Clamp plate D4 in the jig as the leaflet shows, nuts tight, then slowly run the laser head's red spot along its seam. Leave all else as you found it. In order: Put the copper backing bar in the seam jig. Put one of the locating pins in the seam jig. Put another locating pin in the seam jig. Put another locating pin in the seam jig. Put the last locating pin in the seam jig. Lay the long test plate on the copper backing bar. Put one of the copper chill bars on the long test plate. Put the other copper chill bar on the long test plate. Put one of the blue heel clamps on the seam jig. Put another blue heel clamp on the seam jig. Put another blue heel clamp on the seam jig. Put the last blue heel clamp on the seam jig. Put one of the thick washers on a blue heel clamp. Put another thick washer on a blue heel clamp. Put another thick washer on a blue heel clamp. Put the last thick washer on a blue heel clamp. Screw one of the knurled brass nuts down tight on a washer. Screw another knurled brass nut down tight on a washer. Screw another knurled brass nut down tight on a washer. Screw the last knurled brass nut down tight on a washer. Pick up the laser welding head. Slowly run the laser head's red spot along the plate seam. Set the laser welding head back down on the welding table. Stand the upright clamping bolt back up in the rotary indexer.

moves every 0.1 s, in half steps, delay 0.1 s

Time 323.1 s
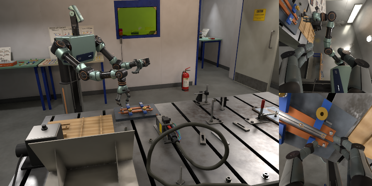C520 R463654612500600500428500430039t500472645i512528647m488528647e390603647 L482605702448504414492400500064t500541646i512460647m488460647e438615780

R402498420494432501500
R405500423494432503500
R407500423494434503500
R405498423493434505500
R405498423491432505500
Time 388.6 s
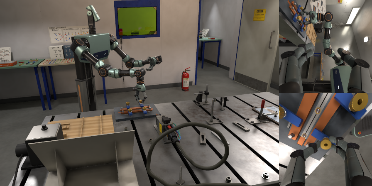C520 R498660639500600500424500565020t500481645i512516646m488518647e425602671 L515605725449504414492400500064t500541646i512460647m488460647e471615803

R498500498500612500500
R498500498500614500500
R498500498498616500500
R496500497498618500500
R496500497498616500500
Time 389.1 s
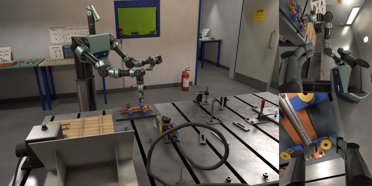C520 R498660639500600500520500598019t500481645i512516646m488518647e425602671 L515605725449504414492400500064t500541646i512460647m488460647e471615803

R496500497500614498500
R496500497500616498500
R496500497500616500500
R496500497500616500500
R496500499500618500500
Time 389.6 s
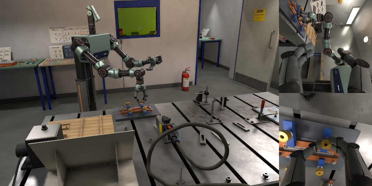C520 R497660639500600500591500542019t500481645i512516646m488518646e424603671 L515605725449504414492400500064t500541646i512460647m488460647e471615803

R496500499500618500500
R496500499500618500500
R496500499500616500500
R496500499500616500500
R496500499500614500500
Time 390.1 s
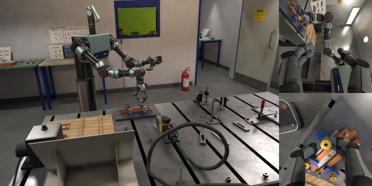C520 R498660639501600500574499433019t500481645i512516646m488518646e424603672 L515605725449504414492400500064t500541646i512460647m488460647e471615803

R496500499500616500500
R498500500500614500500
R498500500500614500500
R498500500500614500500
R498500500500614500500
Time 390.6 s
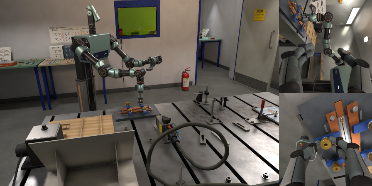C520 R498660639500600499478499403019t500481645i512516646m488518646e425603672 L515605725449504414492400500064t500541646i512460647m488460647e471615803

R498500500500612498500
R498498500500614498500
R498498500500618498500
R498498500500614500500
R498498500500612500500
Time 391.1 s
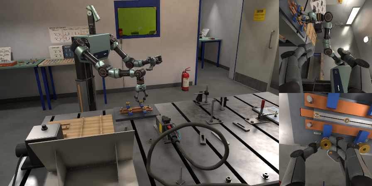C520 R498660639500600499408500461019t500481645i512516646m488518646e425602671 L515605725449504414492400500064t500541646i512460647m488460647e471615803

R498498500500580498500
R498498500500536498500
hold
R500498500
hold
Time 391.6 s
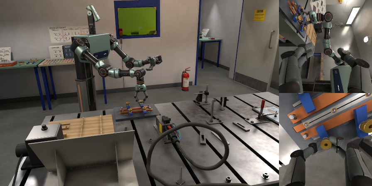C520 R498661639500600500402500517019t500481645i512516646m488518647e425602671 L515605725449504414492400500064t500541646i512460647m488460647e471615803

Rt500521491i500484494m500481493
Rt500510496i500492497m500491497
R500498500500498500500t500499500i500501500m500501500
R500498500500496500500t500498500i500502500m500502500
R498498500500494500500t500497500i500502500m500502500
R498498502500464500500t500496500i500503500m500503500
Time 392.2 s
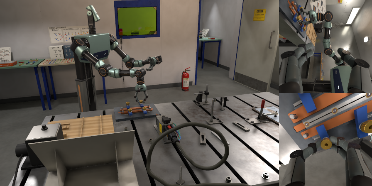C520 R498660639500600500401500516023t500479645i512519647m488520647e425602671 L515605725449504414492400500064t500541646i512460647m488460647e471615803

R498500502500420500500t500496500i500505500m500504500
R497498504500392500500i500505500
R496498503500384498500
R494498503500384500500i500501500
R494498501500386500500
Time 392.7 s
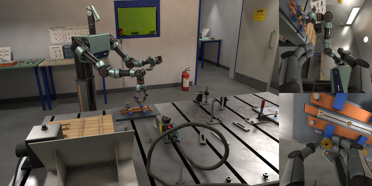C520 R498661639500600500420500440033t500475645i512525647m488525647e425602671 L515605725449504414492400500064t500541646i512460647m488460647e471615803

R496496501500384500500
R496498499500384500500
R496498499500384500500
R496498499500384500500
R494498501500384500500
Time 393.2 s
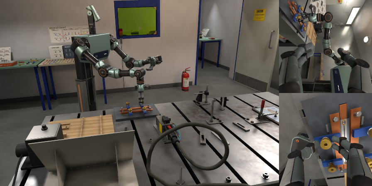C520 R498661639500600499503499400033t500475645i512525647m488525647e424603672 L515605725449504414492400500064t500541646i512460647m488460647e471615803

R494498499500386500500
R496498499500386500500
R496498499500386500500
R496498499500384500500
R496498497500384502500
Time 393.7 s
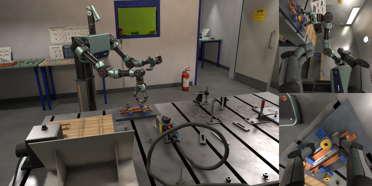C520 R497661639500600500593499464033t500475645i512525647m488525647e424603672 L515605725449504414492400500064t500541646i512460647m488460647e471615803

R496498497500386502500
R498496498500386500500
R498496498500384500500
R498498500500386500500
R498498500500386500500
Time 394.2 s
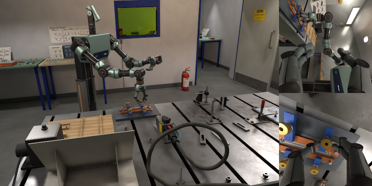C520 R498660638500600499577500564033t500475645i512525647m488525647e424603671 L515605725449504414492400500064t500541646i512460647m488460647e471615803

R498498500500386500500
R498498500500386500500
R500498500500384500500
R500498500500384500500
R500496500500384500500
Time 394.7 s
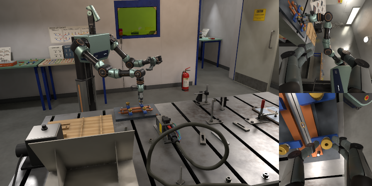C520 R498661638500600500493500600033t500475645i512525647m488525647e425602671 L515605725449504414492400500064t500541646i512460647m488460647e471615803

R498498502500386500500
R498498502500408500500
R498498502500456500500
hold
hold
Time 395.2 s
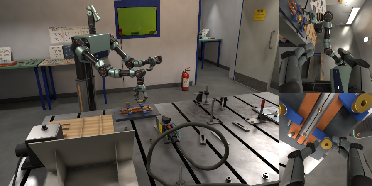C520 R498660638500600500421500561033t500475645i512525647m488525647e425602671 L515605725449504414492400500064t500541646i512460647m488460647e471615803

R496498501500500500500
hold
Rt500505500i500495500m500494500
R496498501500502500500
Rt500505500i500495500m500494500
R498498502500502500500t500505500i500495500m500494499
R498498500500528500500t500501500i500495500m500499499
R496498499500572498500i500499499m500498499
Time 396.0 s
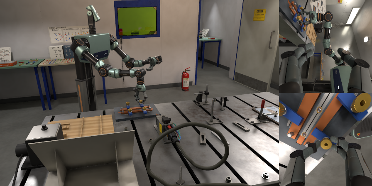C520 R498661639500600500422500562024t500479646i512520647m488520647e425602671 L515605725449504414492400500064t500541646i512460647m488460647e471615803

R496498499498604498500t500510496i500493497m500491497
R496498499500616500500t500519492i500487495m500484495
R496498499500616500500t500525488i500482493m500479492
R496496499500616500500t500524489
R494496499500616500500i500482493
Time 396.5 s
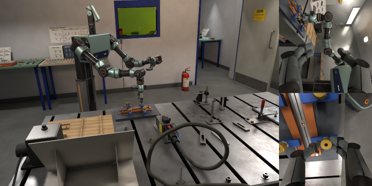C520 R498661639500600500497500600020t500481645i512518646m488519647e424602671 L515605725449504414492400500064t500541646i512460647m488460647e471615803

R494496501500616500500
R496496501498616500500
R496496501498614500500
R496496501500616498500
R496496501500614498500
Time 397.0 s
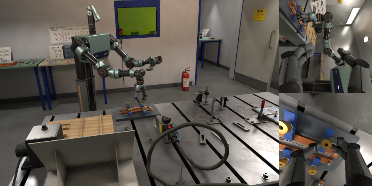C520 R497661639500600499586501551020t500482645i512518646m488518647e424603672 L515605725449504414492400500064t500541646i512460647m488460647e471615803

R496496501500618500500
R498496502500616500500
R498496502500614500500
R498496502500616500500
R498496502500616500500
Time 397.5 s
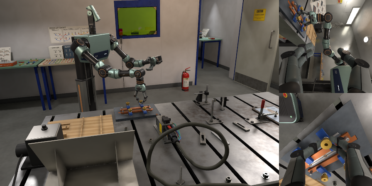C520 R497661639500600500587500450020t500481645i512518646m488518647e424603672 L515605725449504414492400500064t500541646i512460647m488460647e471615803

R498496502500616500500
R498496502500614498500
R498496500500618498500
R498496500500614500500
R498496500500618500500
